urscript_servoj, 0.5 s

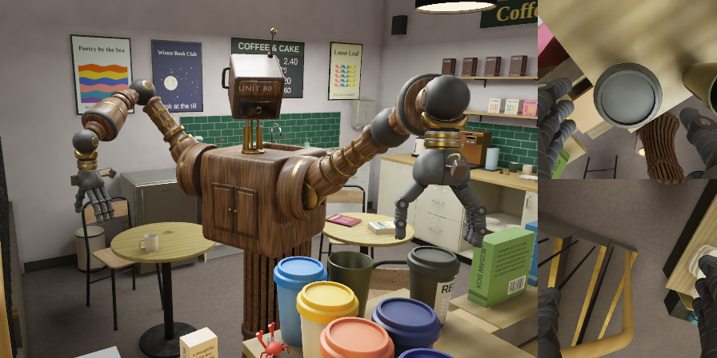R joints -7 143 119 -43 61 109, 436 -370 1299, 0 0 -100, 0 100 0, 126, tips 0 -75 145, 23 74 147, 0 74 147, -23 74 147. L joints -15 131 51 -48 93 -93, 470 705 1471, 14 7 -99, 44 -90 0, 103, tips 0 61 145, 23 -60 147, 0 -60 147, -23 -60 147. Torso joints 885. Camera 1221 856 1726, -81 -54 -22, -56 83 1
servoj([-0.1219, 2.5000, 2.0694, -0.7479, 1.0622, 1.9045]) # right
rq_move(0) # right
set_thumb([0.000, -0.075, 0.145]) # right
set_index([0.023, 0.074, 0.147]) # right
set_middle([0.000, 0.074, 0.147]) # right
set_ring([-0.023, 0.074, 0.147]) # right
servoj([-0.2585, 2.2799, 0.8947, -0.8379, 1.6149, -1.6222]) # left
rq_move(47) # left
set_thumb([0.000, 0.061, 0.145]) # left
set_index([0.023, -0.060, 0.147]) # left
set_middle([0.000, -0.060, 0.147]) # left
set_ring([-0.023, -0.060, 0.147]) # left
set_torso([0.885])

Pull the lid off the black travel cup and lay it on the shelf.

servoj([-0.1222, 2.4970, 2.0683, -0.7502, 1.0637, 1.9046]) # right
servoj([-0.2116, 2.2154, 1.0175, -0.9113, 1.5490, -1.5558]) # left
